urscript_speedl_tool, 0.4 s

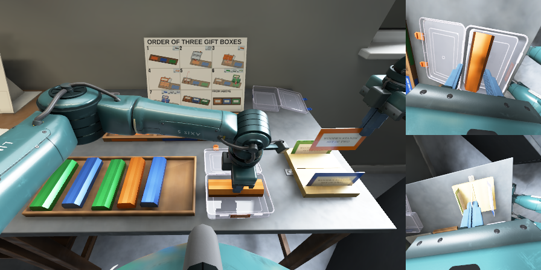R 405 300 339, 0 100 0, 2 0 -100, 1. L 90 421 278, 1 99 17, -4 17 -99, 48. Base. Head 0 43. Camera 477, 0 68 73, 100 0 0

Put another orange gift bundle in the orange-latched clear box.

speedl(in_tool([0.000, 0.000, 0.000, 0.00, 0.00, 0.00]), a=5) # right
rq_move(254) # right
speedl(in_tool([-0.081, 0.007, -0.062, -0.05, 0.05, 0.64]), a=5) # left
rq_move(125) # left
set_base([0.000, 0.000, 0.000])
set_head([0.00, 0.00])
